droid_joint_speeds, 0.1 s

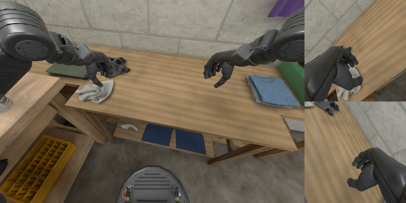R joints 102 66 -71 125 -100 78 -140, 452 -222 983, 0 0 -100, 94 34 0, 36, tips 15 21 125, 21 72 125, 4 72 125, -13 72 121, -27 74 109. L joints 83 52 -49 125 72 -93 43, 454 178 983, 0 -1 -100, -94 35 0, 35, tips 15 -22 124, 21 -72 126, 4 -72 125, -13 -72 122, -27 -74 109. Torso joints 197. Base. Head 0 46. Camera 143 1 1271, 59 0 -81, 0 -100 0

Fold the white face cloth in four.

[0.00, 0.00, 0.00, 0.01, 0.00, 0.00, 0.01, 0.62, 0.000, 0.000, 0.000, 0.000, 0.000, 0.000, 0.000, 0.000, 0.000, 0.000, 0.000, 0.000, 0.000, 0.000, 0.000, 0.00, 0.01, 0.00, 0.01, 0.00, 0.00, 0.00, 0.63, 0.000, 0.000, 0.000, 0.000, 0.000, 0.000, 0.000, 0.000, 0.000, 0.000, 0.000, 0.000, 0.000, 0.000, 0.000, 0.000, 0.157, 0.006, -0.46, 0.00, 0.00]
